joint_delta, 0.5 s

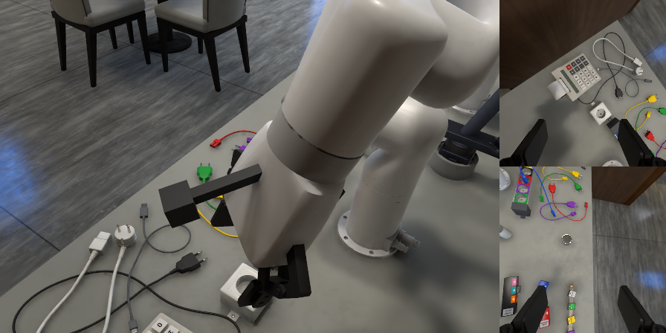R joints 28 -18 -1 135 34 44 -94, 441 -66 279, 15 52 -84, 97 9 23, 89. L joints -96 -31 3 141 21 59 -43, 97 703 282, 27 23 -94, 85 -52 12, 89. Camera -61 905 627, 45 -61 -65, -78 -63 4

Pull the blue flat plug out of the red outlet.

L598487561521477543759500
